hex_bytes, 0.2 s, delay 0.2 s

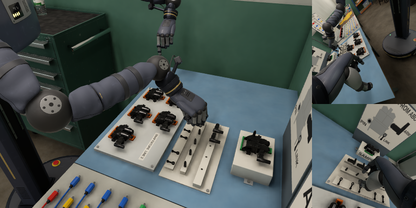R 117 493 578, 10 99 6, 88 -6 -48, 11, tips 15 29 124, 16 66 125, 6 43 74, -10 40 66, -22 39 60. L 25 431 1037, 0 100 0, 34 0 94, 45, tips 15 -6 124, 15 -88 126, 6 -44 74, -10 -40 66, -22 -39 60. Base. Camera 552, -1 59 81, 100 2 0

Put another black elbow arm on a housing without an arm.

8098A3844800800800E2C80080080080080080080080080080080080080080080080080080080080080087F800800800800800800800800800800800800800800800800800800
